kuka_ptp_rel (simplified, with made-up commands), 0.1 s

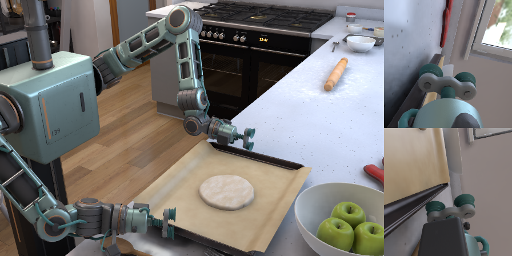R joints 124 31 8 104 -51 27 -162, 683 -219 66, 86 51 -9, 5 10 99, 40. L joints 128 17 24 115 24 70 -99, 670 224 67, 99 6 -8, 8 -5 100, 40. Torso joints 593. Camera 1103 -818 668, -47 76 -45, 85 52 -1

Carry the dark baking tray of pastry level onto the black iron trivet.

R: PTP_REL {A1 2.38, A2 0.87, A3 -1.16, A4 1.80, A5 0.20, A6 -0.63, A7 -0.16}
L: PTP_REL {A1 1.78, A2 0.98, A3 0.31, A4 1.71, A5 0.97, A6 -0.27, A7 0.14}
